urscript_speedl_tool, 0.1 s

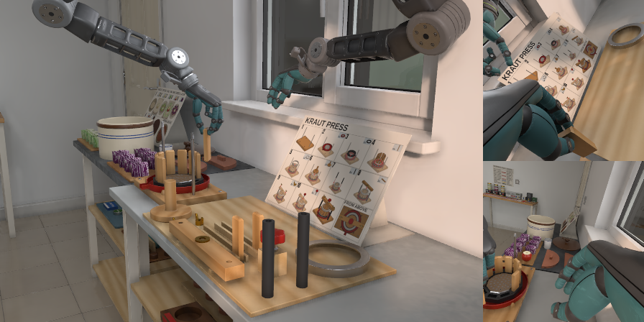R 99 154 1450, -45 89 5, -28 -20 94, 20, tips 15 29 124, 23 64 125, 6 64 126, -10 40 66. L -102 233 1423, -1 100 2, -98 -1 20, 7, tips 15 -34 124, 23 -56 126, 6 -57 125, -10 -42 56. Base. Camera 466, 0 22 97, 100 0 0

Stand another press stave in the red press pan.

speedl(in_tool([0.000, 0.000, 0.000, 0.00, 0.00, 0.00]), a=5) # right
rq_move(202) # right
set_thumb([0.000, 0.000, 0.000]) # right
set_index([0.000, 0.000, 0.000]) # right
set_middle([0.000, 0.000, 0.000]) # right
set_ring([0.000, 0.000, 0.000]) # right
speedl(in_tool([-0.182, 0.147, -0.008, 0.00, -0.02, 0.39]), a=5) # left
rq_move(255) # left
set_thumb([0.000, 0.000, 0.000]) # left
set_index([0.000, 0.000, 0.000]) # left
set_middle([0.000, 0.000, 0.000]) # left
set_ring([0.000, 0.000, 0.000]) # left
set_base([0.000, 0.000, 0.00])
